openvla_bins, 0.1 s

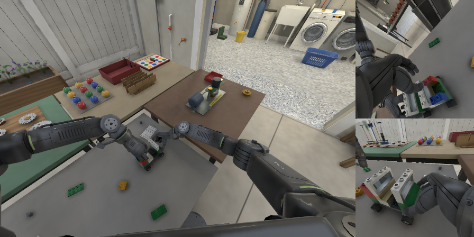R -117 154 690, -46 87 18, -75 -49 44, 40, tips 13 3 105, 13 74 106, 5 38 53, -9 36 47, -18 35 43. L -165 169 566, 9 56 83, -81 -44 39, 28, tips 13 -19 104, 20 -59 106, 6 -60 105, -9 -34 54, -18 -33 48. Base. Head -4 49. Camera 1434, 0 -66 -75

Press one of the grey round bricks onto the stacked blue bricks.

128 128 128 128 128 128 81 128 128 128 128 128 128 128 128 128 128 128 128 128 128 128 129 121 126 126 119 118 89 128 128 128 128 128 128 128 128 128 128 128 128 128 128 128 128 128 128 128 128
